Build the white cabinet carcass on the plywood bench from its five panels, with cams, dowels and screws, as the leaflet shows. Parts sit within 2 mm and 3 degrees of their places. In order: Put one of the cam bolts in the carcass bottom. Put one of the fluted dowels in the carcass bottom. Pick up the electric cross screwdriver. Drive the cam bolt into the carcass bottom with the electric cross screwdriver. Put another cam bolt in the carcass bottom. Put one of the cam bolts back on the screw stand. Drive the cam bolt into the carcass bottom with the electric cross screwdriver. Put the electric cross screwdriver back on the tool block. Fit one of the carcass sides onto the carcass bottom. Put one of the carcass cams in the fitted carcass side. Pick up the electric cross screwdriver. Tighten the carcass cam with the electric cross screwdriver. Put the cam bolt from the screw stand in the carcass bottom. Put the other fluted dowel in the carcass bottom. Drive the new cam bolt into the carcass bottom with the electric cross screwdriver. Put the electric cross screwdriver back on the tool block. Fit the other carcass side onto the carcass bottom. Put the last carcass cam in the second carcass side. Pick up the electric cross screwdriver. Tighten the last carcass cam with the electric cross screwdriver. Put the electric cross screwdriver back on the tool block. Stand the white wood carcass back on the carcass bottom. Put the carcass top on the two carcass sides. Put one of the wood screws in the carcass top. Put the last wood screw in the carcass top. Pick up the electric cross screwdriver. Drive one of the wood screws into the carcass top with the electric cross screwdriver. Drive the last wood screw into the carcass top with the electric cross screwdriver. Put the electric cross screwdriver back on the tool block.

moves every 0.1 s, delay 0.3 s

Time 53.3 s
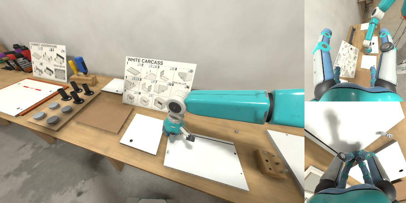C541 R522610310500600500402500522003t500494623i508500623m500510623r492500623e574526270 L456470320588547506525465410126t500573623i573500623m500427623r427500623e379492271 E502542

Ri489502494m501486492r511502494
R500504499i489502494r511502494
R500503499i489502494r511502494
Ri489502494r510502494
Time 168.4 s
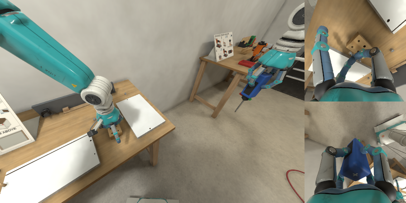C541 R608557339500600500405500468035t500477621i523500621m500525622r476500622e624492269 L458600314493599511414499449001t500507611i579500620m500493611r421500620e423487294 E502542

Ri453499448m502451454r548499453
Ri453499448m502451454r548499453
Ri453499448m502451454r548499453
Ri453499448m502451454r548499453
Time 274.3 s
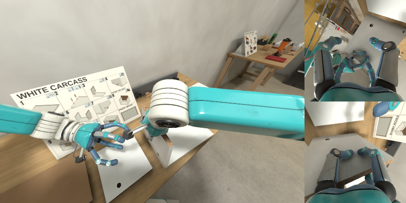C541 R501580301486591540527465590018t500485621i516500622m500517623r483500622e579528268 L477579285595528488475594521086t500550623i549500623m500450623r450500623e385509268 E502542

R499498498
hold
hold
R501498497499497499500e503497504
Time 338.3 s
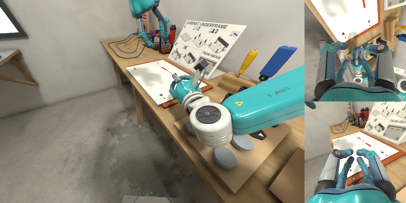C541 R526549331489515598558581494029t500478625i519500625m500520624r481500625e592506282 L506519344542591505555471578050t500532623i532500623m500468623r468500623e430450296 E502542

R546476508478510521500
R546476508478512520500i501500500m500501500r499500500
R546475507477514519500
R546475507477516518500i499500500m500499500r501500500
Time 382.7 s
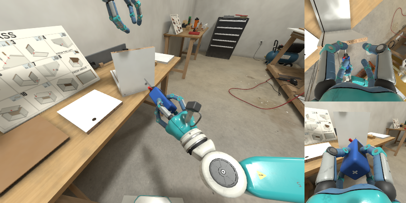C541 R510558309456496590562571533035t500477622i524500622m500525622r476500622e601535249 L483509355538591519525470592050t500532623i532500623m500468623r468500623e416441292 E502542

Ri453504454r548504451
R498498499i453504454r548504451 L498498499
Ri453504454r548504451 B499498495
Ri453504454r548504451 B499498486
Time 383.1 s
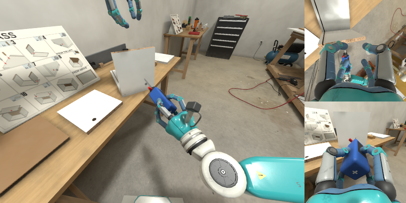C541 R510558309456496590562571533035t500477622i524500622m500525622r476500622e601535249 L483506355538591519525470592050t500532623i532500623m500468623r468500623e417440291 E502542

Ri453504454r548504451 L500499498 B498498472
Ri453504454r548504451 L502499498 B497497459
R501498498i453504454r548504451 B497496448
Ri453504454r548504451 B497494440
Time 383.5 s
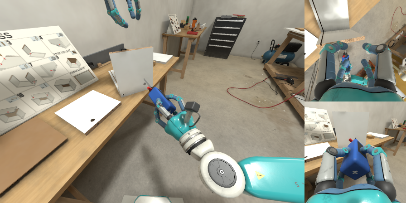C541 R510558309456496590562571533035t500477622i524500622m500525622r476500622e600535250 L482506355538591519525471592050t500532623i532500623m500468623r468500623e416440290 E502542

Ri453504454r548504451 L501499501 B496493433
R501498500i453504454r548504451 B495491427
Ri453504454r548504451 L501498498 B494488424
Ri453504454r548504451 B494485423
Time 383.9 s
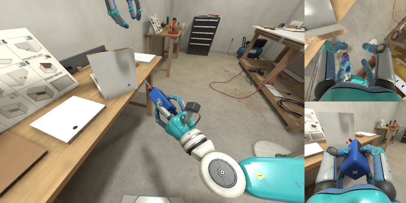C541 R510558309456496590562571533035t500477622i524500622m500525622r476500622e600535251 L483507355538591519525471592050t500532623i532500623m500468623r468500623e415440289 E502542

Ri453504454r548504451 B494483422
Ri453504454r548504451 B494480425
Ri453504454r548504451 B494477432
Ri453504454r548504451 B495474439
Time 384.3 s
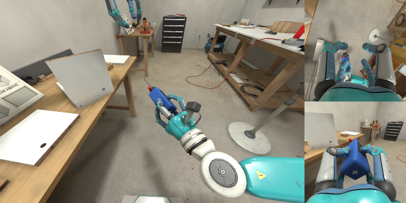C541 R510558309456496590562571534035t500477622i524500622m500525622r476500622e600535252 L483507355538591519525470592050t500532623i532500623m500468623r468500623e414440289 E502542

Ri453504454r548504451 B496472447
Ri453504454r548504451 B497470455
Ri453504454r548504451 L499498499 B498468464
Ri453504454r548504451 B499467476
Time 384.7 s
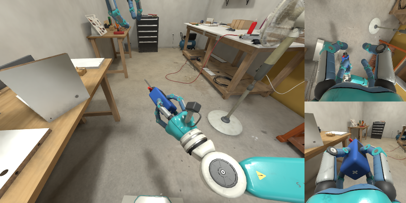C541 R510558309456496590562571533035t500477622i524500622m500525622r476500622e600535251 L483507355538591519525471592050t500532623i532500623m500468623r468500623e415440290 E502542

Ri453504454r548504451 B502466484
Ri453504454r548504451 B510465487
Ri453504454r548504451 L501499499 B522465498
R501500504i453504454r548504451 B534466516
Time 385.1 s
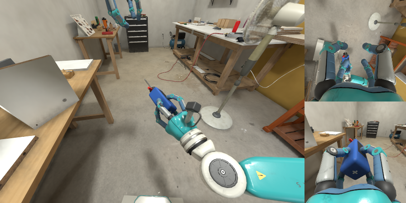C541 R510558309456496590562571533035t500477622i524500622m500525622r476500622e601535249 L483507355538591519525471592050t500532623i532500623m500468623r468500623e416440291 E502542

R497499504i453504454r548504451 L496501504 B544467522
Ri453504454r548504451 B552468522
Ri453504454r548504451 B559469522
Ri453504454r548504451 B565470522
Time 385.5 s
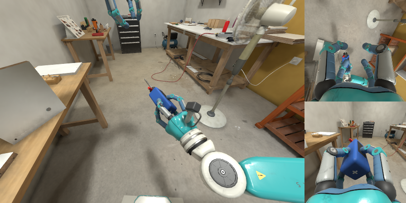C541 R510558309456496590562571533035t500477622i524500622m500525622r476500622e601535247 L483507355538591519525470592050t500532623i532500623m500468623r468500623e416440289 E502542

Ri453504454r548504451 B569471522
Ri453504454r548504451 B571472522
Ri453504454r548504451 B571474522
Ri453504454r548504451 L500498498 B569475522
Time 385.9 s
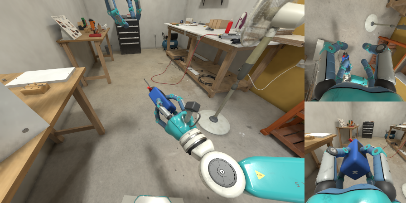C541 R510558309456496590562571533035t500477622i524500622m500525622r476500622e600535246 L482506355538591519525470592050t500532623i532500623m500468623r468500623e416440288 E502542

Ri453504454r548504451 B564476522
Ri453504454r548504451 B558476522
Ri453504454r548504451 B550477523
Ri453504454r548504451 B541477523
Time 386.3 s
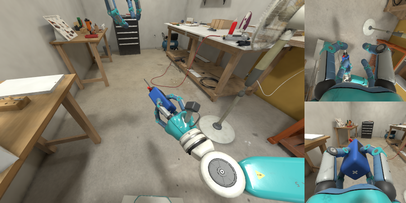C542 R510558309456496590562571533035t500477622i524500622m500525622r476500622e600535245 L482507355538591519525471592050t500532623i532500623m500468623r468500623e416440288 E502542

Ri453504454r548504451 B530478524
Ri453504454r548504451 B519478524
Ri453504454r548504451 B510478530
Ri453504454r548504451 B505478537
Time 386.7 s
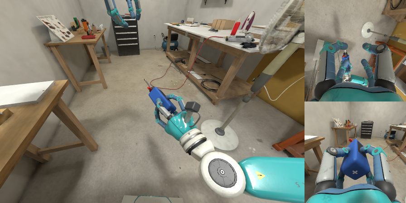C542 R510558309456497590562571533035t500477622i524500622m500525622r476500622e600535247 L482507355538591519525471592050t500532623i532500623m500468623r468500623e416439289 E502542

Ri453504454r548504451 L499498498 B503480540
R499499500i453504454r548504451 B502482544
Ri453504454r548504451 L500500501 B501482548
Ri453504454r548504451 B501484541
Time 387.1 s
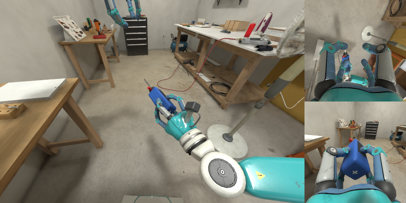C541 R510558309456496590562571534035t500477622i524500622m500525622r476500622e601535248 L482506355538591519525470592050t500532623i532500623m500468623r468500623e417440293 E502542

Ri453504454r548504451 B502486523
Ri453504454r548504451 L502499499 B503487510
Ri453504454r548504451
Ri453504454r548504451
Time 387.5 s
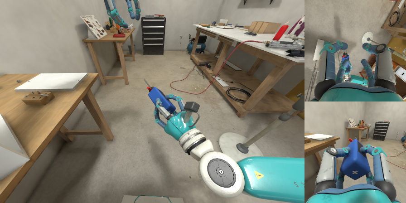C541 R509558309456496590562571534035t500477622i524500622m500525622r476500622e600535249 L482506355538590519525470592050t500532623i532500623m500468623r468500623e417440292 E502542

Ri453504454r548504451
Ri453504454r548504451
R501498499i453504454r548504450 L501498499
Ri453504455r548504451
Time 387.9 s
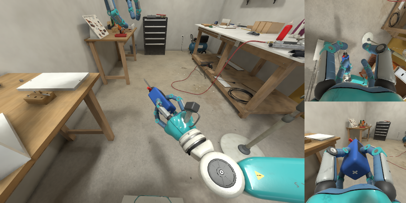C541 R509558309456496590562571533035t500477622i524500622m500525622r476500622e600535249 L482507355538591519525471592050t500532623i532500623m500468623r468500623e416440291 E502542

Ri453504455r548504451
Ri453504454r548504451
Ri453504454r548504451
Ri453504454r548504450 B502500500
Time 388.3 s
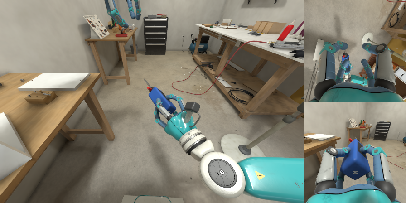C541 R510558309456496590562571533035t500477622i524500622m500525622r476500622e600535249 L482506355538591519525470592050t500532623i532500623m500468623r468500623e416440291 E502542

Ri453504454r548504450 B511500500
Ri453504455r548504451 B521500499
Ri453504455r548504451 B523500502
Ri453504454r548504450 B516500506
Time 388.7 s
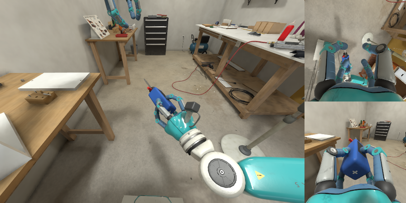C541 R510558309456496590562571534035t500477622i524500622m500525622r476500622e600535249 L482506355538591519525470592050t500532623i532500623m500468623r468500623e416440291 E502542

Ri453504454r548504451
Ri453504454r548504451
Ri453504454r548504450
Ri453504454r548504450
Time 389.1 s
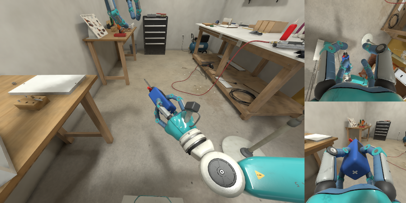C542 R510558309456497590562571533035t500477622i524500622m500525622r476500622e600535247 L482507355538591518525471592050t500532623i532500623m500468623r468500623e416440290 E502542

Ri453504455r548504451
Ri453504455r548504451
Ri453504454r548504450
Ri453504454r548504450
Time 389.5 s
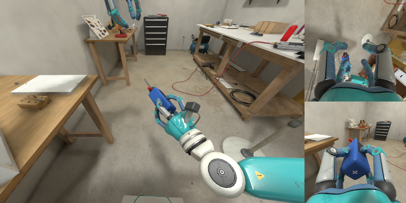C542 R510558309456497590562571533035t500477622i524500622m500525622r476500622e600535248 L482507355538591519525471592050t500532623i532500623m500468623r468500623e416440291 E502542

Ri453504454r548504450
Ri453504455r548504451 B500500500
Ri453504455r548504451 E510500
Ri453504455r548504451 E535500
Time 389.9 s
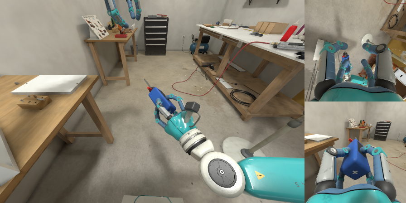C541 R510558309456496590562571533035t500477622i524500622m500525622r476500622e600535249 L482507355538591519525471592050t500532623i532500623m500468623r468500623e416440291 E502542

Ri453504454r548504450 E568500
Ri453504454r548504450 E599500
Ri453504455r548504451 E617500
Ri453504455r548504451 E620500
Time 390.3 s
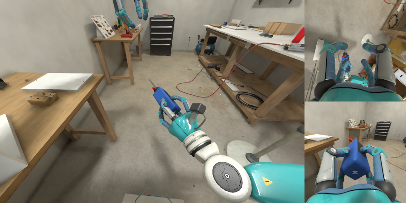C541 R516558308463496593565571528035t500477622i524500622m500525622r476500622e602535241 L493507356539591516532470590050t500532623i532500623m500468623r468500623e421440298 E506542

Ri453504455r548504451 E604500
Ri453504455r548504451 E572500
Ri453504455r548504451
Ri453504455r548504451
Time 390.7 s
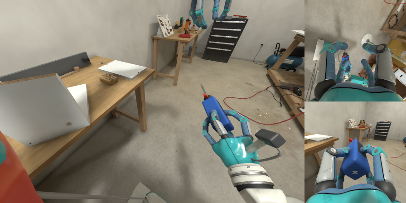C541 R553558292511496599571571495035t500477622i524500622m500525622r476500622e597535193 L554507346542591496570470565050t500532623i532500623m500468623r468500623e464440327 E534542

Ri453504455r548504451
Ri453504455r548504451
Ri453504455r548504451
Ri453504455r548504451
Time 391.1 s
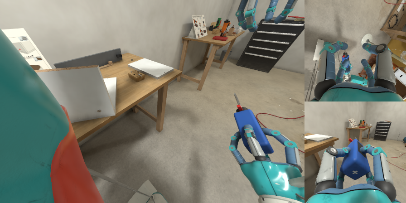C541 R564558282529496596568571482035t500477622i524500622m500525622r476500622e589535176 L575507334541591488581470551050t500532623i532500623m500468623r468500623e483440332 E545542

Ri453504455r548504451 Lt500499500r501500500
Rt500535473i453504455m499450450r548504451 L495501501501498502500t500491500i492500501m500508501r509500500
Ri453504455r548504451 L489506504503495505500t500488500i489500501m500511501r512500500
Ri453504454r548504450 L480513509506491510500t500488500i489500500m500512500r512500500
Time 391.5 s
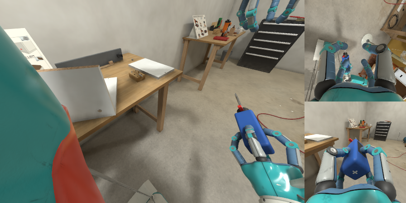C541 R564558282529496596568571482035t500477622i524500622m500525622r476500622e589535176 L575507334541591488581470550050t500532623i532500623m500468623r468500623e483440333 E545542

Ri453504454m499450449r548504450 L471520513508487514500t500494500i494500500m500506500r506500500
Ri453504454r548504450 L466524516510485516500t500496500i494500500m500506500r505500500
Ri453504454r548504450 L463526518512483517500t500496499i494500498m500506498r506500498
Ri453504454r548504450 L463526518513482517500t500487494i481500491m500519491r519500491
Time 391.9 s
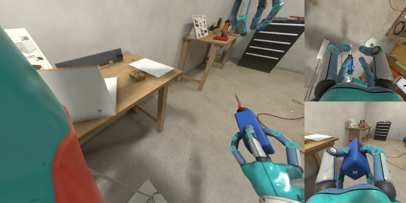C541 R564558282529496596568571482035t500477622i524500622m500525622r476500622e589535176 L569512337531595497579476557028t500520623i523500623m500478623r479500624e484437332 E545542

Ri453504454r548504450 L462527518514482517500t500496498i493500497m500507497r507500497e512505494
Ri453504454r548504450 L462528517515483516500t500503501i502500502m500498502r497500502e509515501
Ri453504454r548504450 L462529518516483514500e507522505
Ri453504454r548504450 L462529518517483514500r493500503e506529507
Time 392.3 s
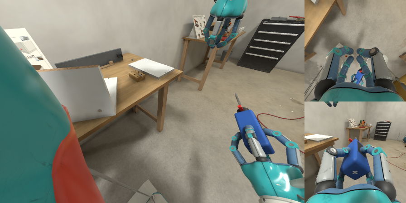C541 R564558282529496596568571482035t500477622i524500622m500525622r476500622e589535176 L553524346504598519567483572008t500511620i511500619m500489619r491500620e487434327 E545542

Ri453504454r548504450 L463528518518483513500e507533507
Ri453504454r548504450 L463528518519484512500e508535505
Ri453504454r548504450 L462529518520485512500e508537503
Ri453504454r548504450 L462529518521486512500e506546504
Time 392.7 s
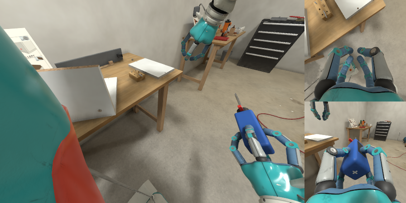C541 R564558282529496596568571482035t500477622i524500622m500525622r476500622e589535176 L535537354475589539551477583019t500516623i516500623m500484623r484500623e490443329 E545542

Ri453504454r548504450 L463528518522487511500e502550503
Ri453504454r548504450 L462529518523488510500e500552501
Ri453505454r548504450 L462529519523488510500e498554497
Ri453505454r548504450 L463529519522490509500
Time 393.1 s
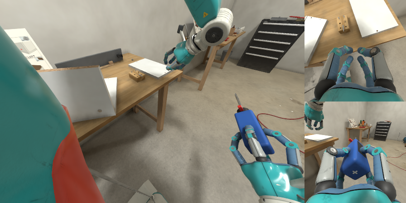C541 R564558282529496596568571482035t500477622i524500622m500525622r476500622e589535176 L519549363450567555538460583019t500517623i516500623m500484623r483500623e493459331 E545542

Ri453505454r548504450 L464527519520492508500
Ri453505454r548504450 L471521517514495506500e492540492
Ri453505454r548504450 L479514513507498503500e489528498
Ri453505454r548504450 L487507508503499501500
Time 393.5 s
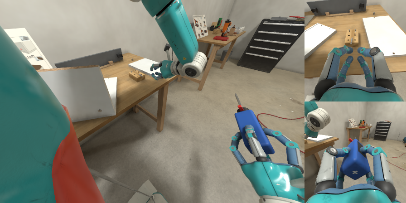C541 R564558282529496596568571482035t500477622i524500622m500525622r476500622e589535176 L502562372432539563532438572019t500517623i516500623m500484623r483500623e492482330 E545542

Ri453505454r548504450 L495502503
Ri453505454r548504450
Ri453505454r548504450
Ri453505454r548504450
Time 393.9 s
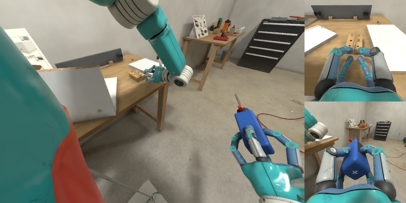C541 R564558282529496596568571482035t500477622i524500622m500525622r476500622e589535176 L494568377428529563532433567019t500517623i516500623m500484623r483500623e489495328 E545542

Ri453505454r548504450
Ri453505454r548504450
Ri453505454r548504450 L500498500
Ri453505454r548504450
Ri453505454r548504450
Ri453505454r548504450
Ri453505454r548504450
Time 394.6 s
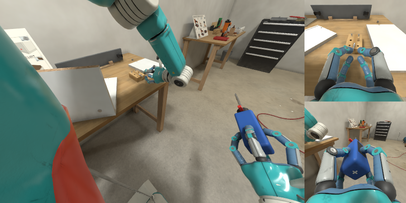C541 R564558282529496596568571482035t500477622i524500622m500525622r476500622e589535176 L494568377428529563532433567019t500517623i516500623m500484623r483500623e489495328 E545542

Ri453505454r548504450 L499499500500501500500
Ri453505454r548504450 L496501500500503500500
Ri453505454r548504450 L493503501500504500500
Ri453505454r548504450 L490505501500505500500
Ri453505454r548504450 L489506501500506500500e490500507
Ri453505454r548504450 L490505501500506499500e488501508
